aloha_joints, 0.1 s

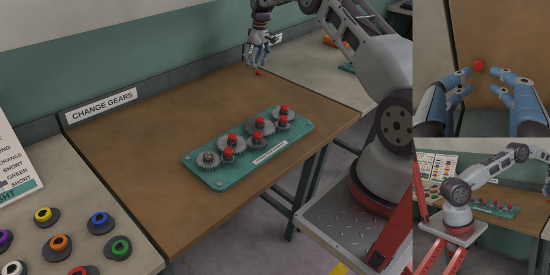R joints 25 65 47 0 67 -116, 958 -318 49, 0 1 -100, -2 100 1, 31, tips 19 -24 147, 18 23 147, -18 24 147, -18 -24 146. Torso joints 450. Base. Camera 168 626 608, 60 -50 -62, -65 -76 0
[0.430, 1.142, 0.828, 0.006, 1.173, -2.023, 0.25, 0.019, -0.024, 0.147, 0.018, 0.023, 0.147, -0.018, 0.024, 0.147, -0.018, -0.024, 0.146, 0.450, 0.000, 0.000, 0.000]

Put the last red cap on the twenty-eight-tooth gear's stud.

[0.431, 1.162, 0.808, 0.005, 1.164, -2.023, 0.25, 0.019, -0.024, 0.147, 0.018, 0.023, 0.147, -0.018, 0.024, 0.147, -0.018, -0.024, 0.146, 0.450, 0.000, 0.000, 0.000]
